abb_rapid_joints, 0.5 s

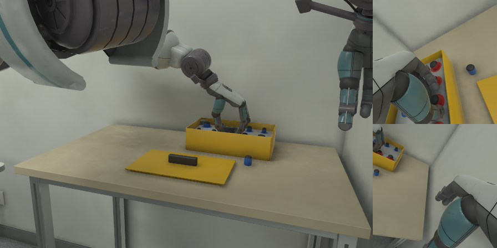R joints 39 147 -41 141 46 -4 83, 444 -464 237, 0 0 -100, 100 0 0, 119, tips 21 -14 152, 30 130 154, 6 130 155. L joints 127 30 -112 105 73 -35 26, 710 -80 79, 4 0 -100, -51 86 -2, 33, tips 21 -32 153, 30 -85 155, 6 -84 155. Torso joints 407. Base. Camera -178 -529 351, 79 56 -25, 58 -81 2
T_ROB_R: MoveAbsJ [39.1,147.1,-41.4,141.3,46.0,-4.5,83.2], vmax, fine, tool0;
T_ROB_R: g_MoveTo 119.0;
T_ROB_R: Set_thumb [21.3,-13.6,151.9];
T_ROB_R: Set_index [29.9,129.6,153.6];
T_ROB_R: Set_middle [5.7,130.3,154.5];
T_ROB_L: MoveAbsJ [126.8,29.5,-112.4,104.7,73.0,-35.0,25.7], vmax, fine, tool0;
T_ROB_L: g_MoveTo 32.5;
T_ROB_L: Set_thumb [21.4,-31.5,152.8];
T_ROB_L: Set_index [30.4,-84.6,154.5];
T_ROB_L: Set_middle [6.0,-84.3,154.6];
Set_torso [407.0];
Set_base [0.0,0.0,0.0];

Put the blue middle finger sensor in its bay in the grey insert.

T_ROB_R: MoveAbsJ [39.0,146.8,-41.5,141.3,45.9,-4.6,83.2], vmax, fine, tool0;
T_ROB_L: MoveAbsJ [129.5,27.8,-110.7,106.7,73.6,-38.4,30.7], vmax, fine, tool0;
T_ROB_L: g_MoveTo 32.3;
T_ROB_L: Set_thumb [21.3,-31.2,152.9];
T_ROB_L: Set_index [30.4,-85.3,154.1];
T_ROB_L: Set_middle [6.0,-84.0,154.6];
Set_torso [408.0];
Set_base [-0.1,0.0,0.0];
